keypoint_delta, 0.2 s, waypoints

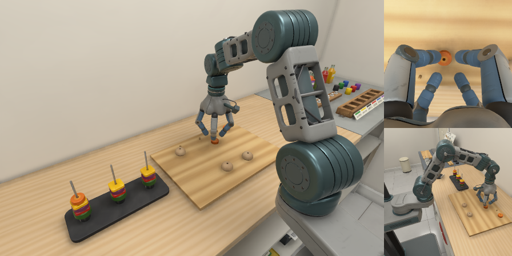R 82 451 712, 0 100 -1, -99 0 14, 39, tips 0 -29 158, 29 0 157, 0 29 157, -29 0 157. Base. Camera 516, 0 52 86, 100 1 0

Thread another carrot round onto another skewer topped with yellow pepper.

R506503506496500502505500501t500500500i500500500m500500500r499500500 B500500500
